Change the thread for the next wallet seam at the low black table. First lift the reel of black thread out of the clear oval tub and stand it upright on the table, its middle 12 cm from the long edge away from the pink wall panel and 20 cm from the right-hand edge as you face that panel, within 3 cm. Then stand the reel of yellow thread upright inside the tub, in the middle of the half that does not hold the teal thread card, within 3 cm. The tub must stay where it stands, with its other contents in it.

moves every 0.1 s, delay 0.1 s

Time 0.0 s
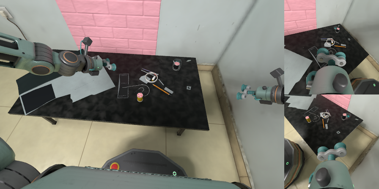C556 R606618330451568555563484576040e619514271 L465608364562555556568499426040e391522301

hold
R498501504500500499500 L495500500
R495502511501500496500 L488500501
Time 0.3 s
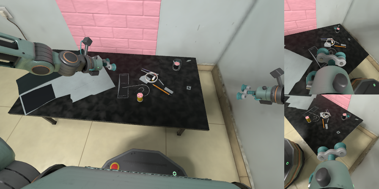C556 R606618330451568555563484576040e619514271 L465608364562555556567499426040e391522301

R492503517501501491500 L476500502
R491504519501502487500 L465500503
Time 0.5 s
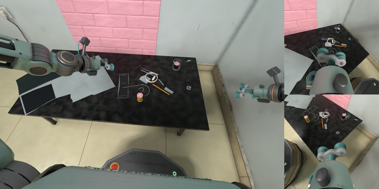C556 R605619333454569555562481576040e617514273 L462608365562555556568499426040e390522300

R491504519501503484500 L458500503
R491505518502503481500 L457500504
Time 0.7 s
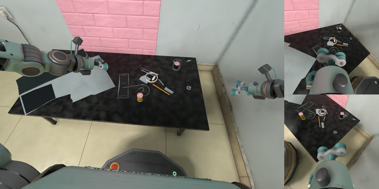C556 R603620337462573556561474575040e613513277 L454608365562555556568499426040e385523297

R492505517502504481500 L461500504
R493504516502504481500 L467500503
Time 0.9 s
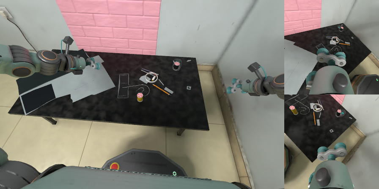C556 R602621341473577558558465574040e605510282 L445608366562555556568499426040e380525292

R494505516501504481500 L475500502
R494505516501504481500 L483500501
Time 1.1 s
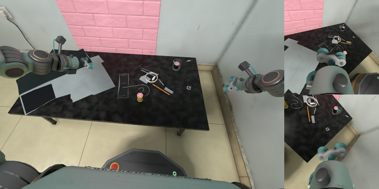C556 R601622344485579559555457572040e597509286 L438608367562555556568499426040e376526289

R493505518502504481500 L491501501
R492505520502503481500 L497500500
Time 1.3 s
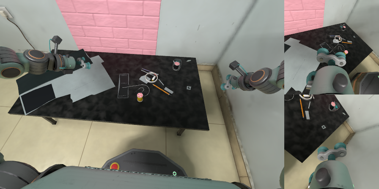C556 R599623348498580560551449570040e587508291 L435608367562555556568499426040e375527287

R488505527502500483500
R484506536502497486500e453518521
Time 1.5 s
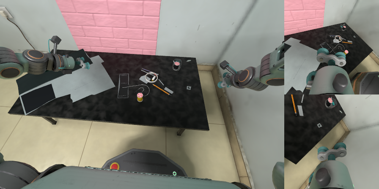C556 R598624352510579561544442568040e576510295 L435608367562555556568499426040e374527287

R480507544501494490500e465521520
R478508549500491494500e478522518
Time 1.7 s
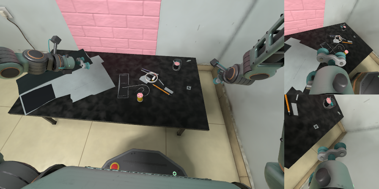C556 R594625361515577562536438569040e566513300 L435608367562555556568499426040e374527287

R478508550500489497500e488523517
R478508550499489497500e492524516
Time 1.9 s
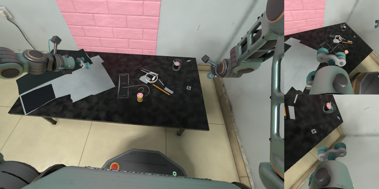C556 R590627371513577563529437572040e561518304 L435608367562555556568499426040e374527287

R477506551497489497500e494525515
R477506550495489498500
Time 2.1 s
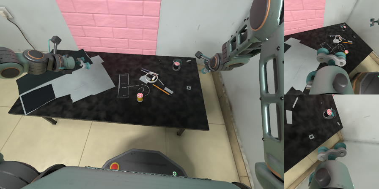C556 R585629382510577563522437574040e559523307 L435608367562555556568499426040e374527287

R477506550492489499500
R478506551490490499500
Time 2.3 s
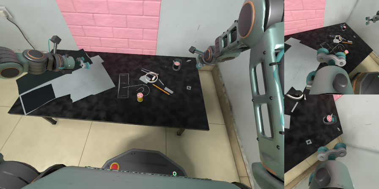C556 R580630392506580560516440579040e558528310 L435608367562555556568499426040e375526287

R478505550489491499500
R479505548490492499500
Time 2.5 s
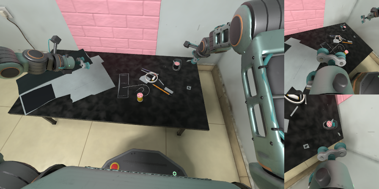C556 R576631403503584554509446584040e559535314 L435608367562555556568499426040e374526287

R482504541493494499500
R485504534496496499500
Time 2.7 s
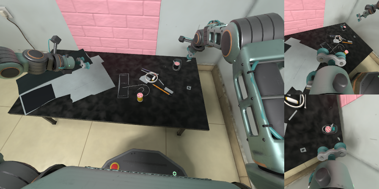C556 R571632413501588547504453588040e561546318 L435608367562555556568499426040e374526287

R489503526498498499500
R493502518
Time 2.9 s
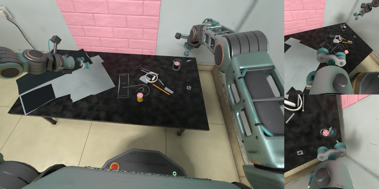C556 R568633419501589545502455589040e563557320 L435608367562555556568499426040e374526287

R496500511
hold
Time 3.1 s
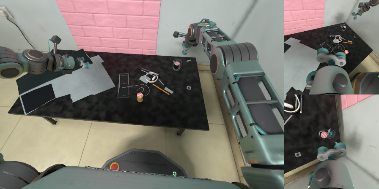C556 R567634422501590544502456590040e564565321 L435608367562556556568499426040e374526287

hold
hold
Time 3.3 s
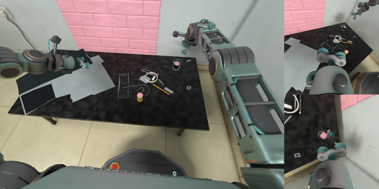C556 R567634423501589545502455589040e564568321 L435608367562555556568499426040e374527287

hold
R500501500
R500504500e500504500 L500504500e500504501
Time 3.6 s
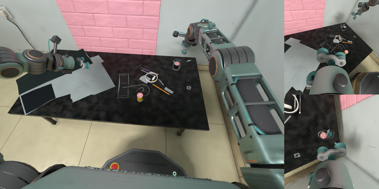C556 R567634423501589545502455589040e564568321 L435608367562555556568499426040e374527287

R500510500e500511500 L500511500e500510501
R501518500e501518500 L500518500e500517501
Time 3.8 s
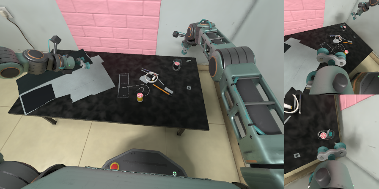C556 R567634423501589545502455589040e564569321 L435609367562555556568499426040e374528287

R500525500e501523500 L500524500e500522502
R501524500e500524500 L500524500e500523502
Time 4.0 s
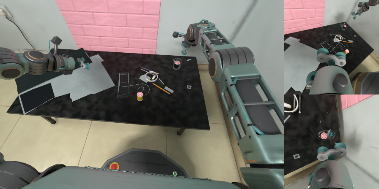C556 R567634423501589545502455589040e564569321 L435609367562556556568499426040e374527287

R500523500e500523500 L500523500e500523501
R500521500e500522500 L500521500e500522500
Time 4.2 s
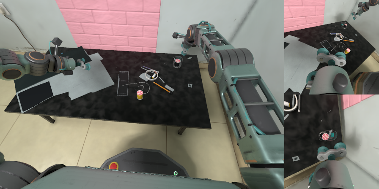C556 R567636423501589545502455589040e564570321 L435610367562556556568499426040e374528288

R500521500e500521500 L500521500e500521500
R500521500e500521500 L500520500e500521500
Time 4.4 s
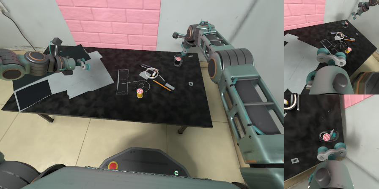C556 R567636423501589545502455589040e564570321 L435610367562555556568499426040e374528288

R500520500e500520500 L500520500e500520500
R500520500e500520500 L500520500e500520500
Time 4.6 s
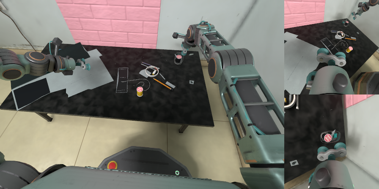C556 R567636423501589545502455589040e564570321 L435610367562555556568499426040e374528288

R500519500e500519500 L500519500e500520499
R500520500e500521500 L500520500e500521499
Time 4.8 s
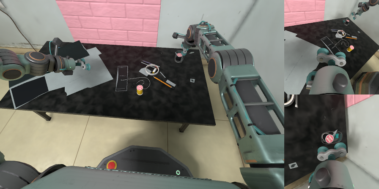C556 R567636423501589545502455589040e564570321 L435610367562555556568499426040e374528288

R500521500e500522500 L500521500e500522500
R500519500e500519500 L500519500e500519499
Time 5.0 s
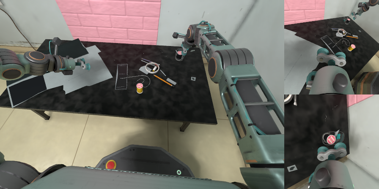C556 R567635423501589545502455589040e564570321 L435610367562555556568499426040e374528288

R500512499e500513500 L500512500e501515497
R500504500e499506501
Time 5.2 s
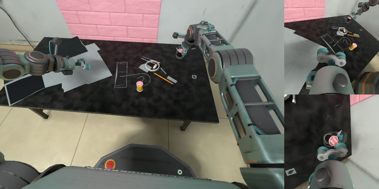C556 R567635423501589545502455589040e564570321 L435610367562555556568499426040e374528288

Re500501500
hold
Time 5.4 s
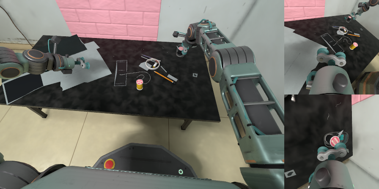C556 R567633423501589545502455589040e564568321 L435608367562555556568499426040e375526287

R500501499
hold
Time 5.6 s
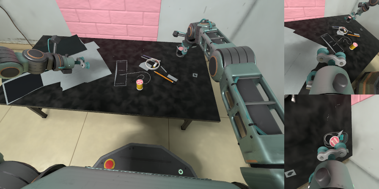C556 R567634423501589545502455589040e564568321 L435608367562555556568499426040e375526287

R500502500
R497509503
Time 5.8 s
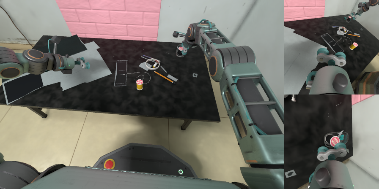C556 R567634423501589545502455589040e564568321 L435608367562555556568499426040e375527287

R496515504
R497517503501500500500 L500501500
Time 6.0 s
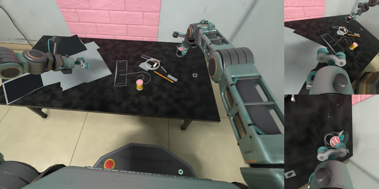C556 R567635423501589545502455589040e564571321 L435608367562555556568499426040e375527287

R499513501
R499509500
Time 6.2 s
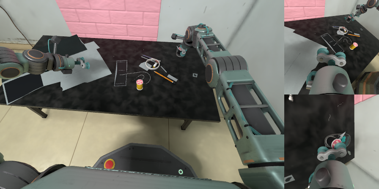C556 R566639424501589545502455589040e564577321 L435608367562556556568499426040e375527287

R500507500501500500500
hold
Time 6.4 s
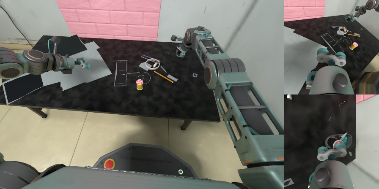C556 R566641424501589546502454589040e564579321 L435609367562555556568499426040e375527287

R500502499
R500501497498500500500
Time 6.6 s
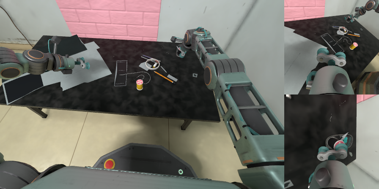C556 R566642424501589546502454589040e564579321 L435608367562555556568499426040e375527287

R500500494496500500500
R500500492496500500500
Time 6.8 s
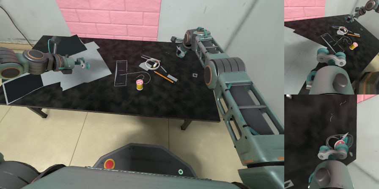C556 R566642424501589546501454589040e564578321 L435608367562555556568499426040e375527287

R500499492496500500500
R500498492495500500500
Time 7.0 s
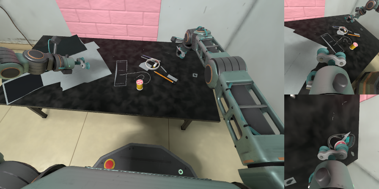C556 R566641422501591542502458591040e564574321 L435608367562555556568499426040e375527287

R500499493495500500500
R500500495
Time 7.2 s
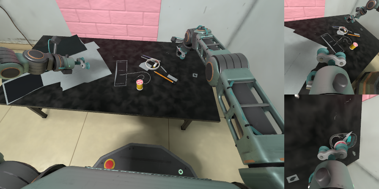C556 R566641420501592540502460592040e564574321 L435609367562555556568499426040e375527287

R500501496
R500501497
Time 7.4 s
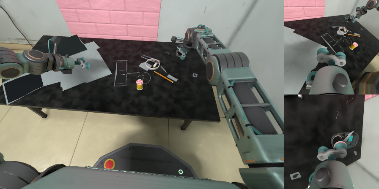C556 R566641419501593538502462593040e563572321 L435609367562555556568499426040e375527287

hold
hold
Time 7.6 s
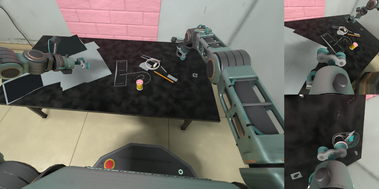C556 R566641418501593538502462593040e563571321 L435608367562555556568499426040e375527287

R500500500500500500460
hold
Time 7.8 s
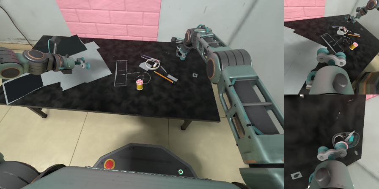C556 R566641418501593538502462593040e563571321 L435609367562555556568499426040e375527287

hold
hold
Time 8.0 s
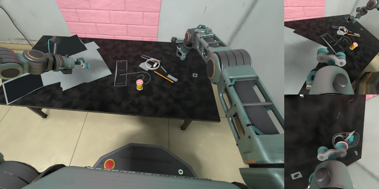C556 R566641418501593538502462593040e563571321 L435609367562555556568499426040e375527287

hold
hold
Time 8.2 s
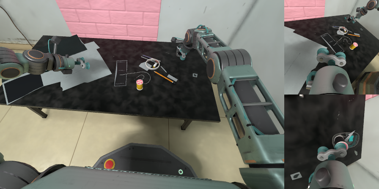C556 R566641419501592539502461592000e563570321 L435609367562555556568499426040e375527287

hold
hold
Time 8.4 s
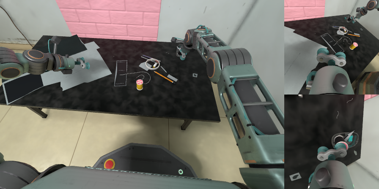C556 R566641419501592540502460592000e563570321 L435609367562555556568499426040e375527287

hold
R500499497
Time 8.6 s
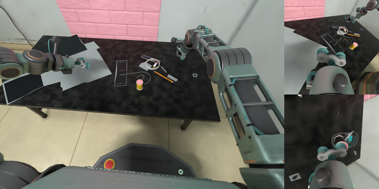C556 R566641419501592540502460592000e563570321 L435609367562555556568499426040e375527287

R500498496
R499495497
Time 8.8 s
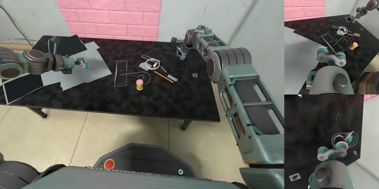C556 R566641419501592540502460592000e563569321 L435609367562555556568499426040e375527287

R499490498
R500487497
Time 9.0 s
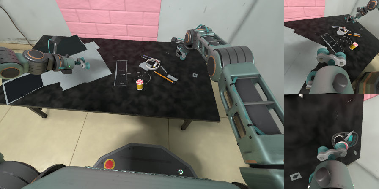C556 R566641419501592540502460591000e563568321 L435609367562555556568499426040e375527287

R500485497496500500500
R500488497495500500500
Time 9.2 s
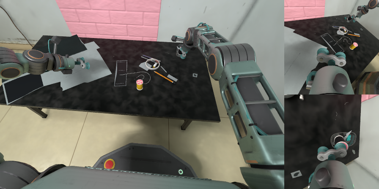C556 R566638419501592540502460592000e562565321 L435609367562555556568499426040e375527287

hold
hold
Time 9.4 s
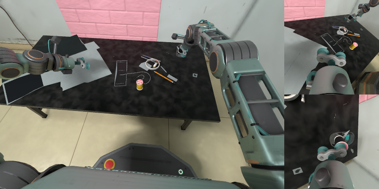C556 R566635418501592539502461592000e562564321 L435609367562555556568499426040e375527287

R500500498496500500500
hold
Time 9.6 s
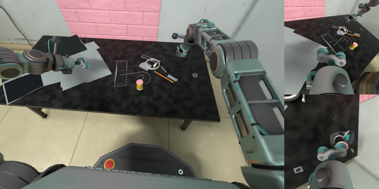C556 R566635418501592539502461592000e563564321 L435609367562555556568499426040e375527287

hold
R500500498
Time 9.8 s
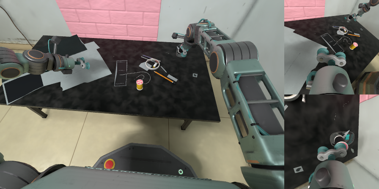C556 R566635418501592538502462592000e563564321 L435609367562555556568499426040e375527287

hold
R500498498
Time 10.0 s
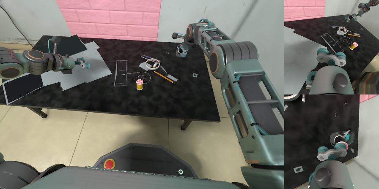C556 R566635418501593538502462593000e563565321 L435609367562555556568499426040e375527287

R499491496
R498484492
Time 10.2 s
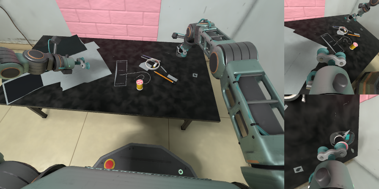C556 R566635418501593538502462593000e563564321 L435609367562555556568499426040e375527287

R495482479496500500500e487456492
R493485464494500500500e480445487 Le501500498
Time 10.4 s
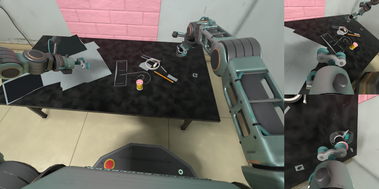C556 R565632417501592538502462592000e562559321 L435609367562555556568499426040e375527287

R491491452491500500500
R489500447488500500500
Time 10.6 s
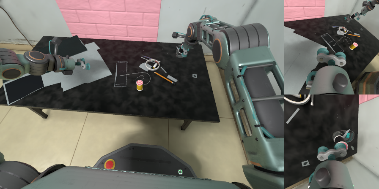C556 R564629411501593538502462593000e558548318 L435609367562555556568499426040e375527288

R488500446486500500500
R488501446485499501500
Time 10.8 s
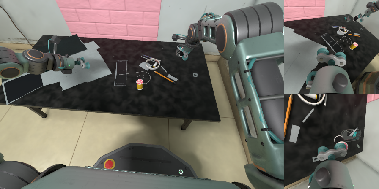C556 R562628400501595533502467594000e554538315 L435608367562555556568499426040e375526287

R488502446483499501500
R488503446483500500500e493477485
